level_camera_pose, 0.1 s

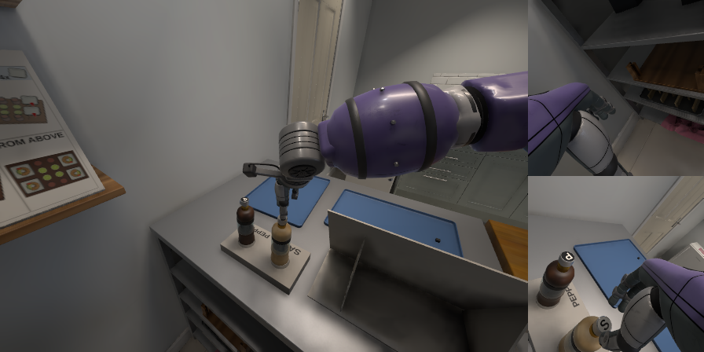R 48 302 387, 0 100 1, 6 -1 100, 37, tips 16 21 125, 24 73 126, 6 72 126, -10 41 62. L -225 775 153, 1 100 0, 39 0 -92, 96, tips 15 12 123, 21 -106 124, 4 -106 125, -13 -107 122. Base. Head -6 29. Camera 1430, 0 48 88, 100 0 0
R512576347500600501506499600037t500500500i500500500m500500500r500500500 L444694288501600500539500408096t500500500i500500500m500500500r500500500 B500500500 E500500

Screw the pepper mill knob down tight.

R510570348500600500500500600037t500499500i500501500m501500499r500499503
